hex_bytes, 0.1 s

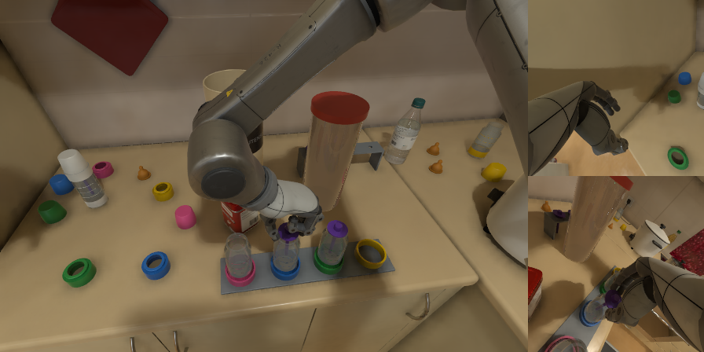R 47 401 290, 0 100 0, 95 0 31, 35, tips 14 25 135, 26 76 135, 7 77 135, -11 46 62. L -470 264 232, 0 100 0, 99 0 -13, 56, tips 13 -15 134, 25 -86 136, 7 -87 135, -11 -44 71. Base. Head -8 42. Camera 547, 0 67 74, 100 0 0

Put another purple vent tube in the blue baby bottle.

800800829800800800CF1800800800800800800800800800800800800800800800800800800769800800800800800800800800800800800800800800800800800
